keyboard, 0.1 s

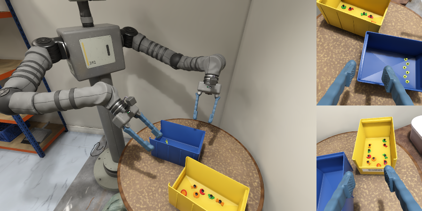R -29 438 420, 71 62 -34, -43 0 -90, 56. L 191 451 563, -23 82 -53, -92 0 39, 50. Camera 661, -1 56 83, 100 2 0

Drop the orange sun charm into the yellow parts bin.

esc
